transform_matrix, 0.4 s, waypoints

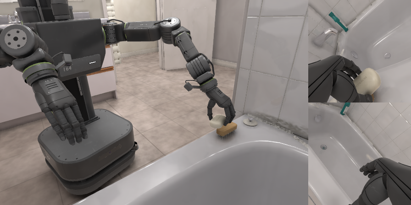R 532 -243 225, 0 0 -100, 100 0 0, 81, tips 13 -10 103, 18 89 104, 3 90 105, -11 90 102, -24 88 86. L 678 200 87, -1 0 -100, -100 -4 1, 41, tips 13 -13 104, 18 -67 105, 3 -66 105, -10 -65 102, -23 -63 92. Camera 925 -369 453, -63 64 -44, 73 68 -6
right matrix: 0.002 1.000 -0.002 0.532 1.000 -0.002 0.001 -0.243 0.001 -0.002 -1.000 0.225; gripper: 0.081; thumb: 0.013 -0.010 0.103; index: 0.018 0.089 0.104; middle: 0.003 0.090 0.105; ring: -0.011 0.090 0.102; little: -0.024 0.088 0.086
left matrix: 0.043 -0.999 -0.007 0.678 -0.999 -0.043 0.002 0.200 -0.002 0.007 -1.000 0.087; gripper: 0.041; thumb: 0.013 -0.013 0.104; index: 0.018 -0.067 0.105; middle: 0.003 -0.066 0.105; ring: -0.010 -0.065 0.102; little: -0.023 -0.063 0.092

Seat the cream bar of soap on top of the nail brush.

right matrix: 0.002 1.000 -0.001 0.532 1.000 -0.002 0.000 -0.243 0.000 -0.001 -1.000 0.225
left matrix: -0.194 -0.981 -0.004 0.685 -0.981 0.194 -0.003 0.237 0.004 0.003 -1.000 0.086; gripper: 0.026; thumb: 0.013 -0.025 0.103; index: 0.018 -0.060 0.104; middle: 0.003 -0.062 0.104; ring: -0.010 -0.063 0.102; little: -0.023 -0.062 0.092
